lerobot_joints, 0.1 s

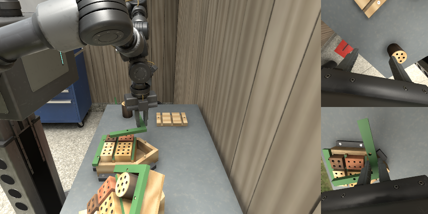R joints 110 -3 -116 103 -60 14 -100, 450 4 977, 0 0 -100, 91 42 0, 17. L joints 112 46 -120 135 -70 2 -50, 391 300 980, 0 0 -100, -72 -70 0, 76. Torso joints 767. Base. Camera 590 -610 1392, -10 87 -48, 99 12 1
{"right_j1.pos": 109.8, "right_j2.pos": -3.2, "right_j3.pos": -115.5, "right_j4.pos": 102.8, "right_j5.pos": -59.7, "right_j6.pos": 13.5, "right_j7.pos": -100.0, "right_grip.pos": 16, "left_j1.pos": 112.4, "left_j2.pos": 46.1, "left_j3.pos": -119.9, "left_j4.pos": 135.0, "left_j5.pos": -69.8, "left_j6.pos": 1.7, "left_j7.pos": -50.5, "left_grip.pos": 69, "t1.pos": 766.6, "forward.pos": 0.0, "left.pos": 0.0, "turn_left.pos": 0.0}

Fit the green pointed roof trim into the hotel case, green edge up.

{"right_j1.pos": 109.9, "right_j2.pos": -0.9, "right_j3.pos": -121.6, "right_j4.pos": 99.5, "right_j5.pos": -55.8, "right_j6.pos": 14.5, "right_j7.pos": -128.4, "right_grip.pos": 0, "left_j1.pos": 112.1, "left_j2.pos": 46.1, "left_j3.pos": -120.0, "left_j4.pos": 134.7, "left_j5.pos": -69.7, "left_j6.pos": 1.4, "left_j7.pos": -50.8, "left_grip.pos": 69, "t1.pos": 768.4, "forward.pos": 0.1, "left.pos": 0.0, "turn_left.pos": 0.0}
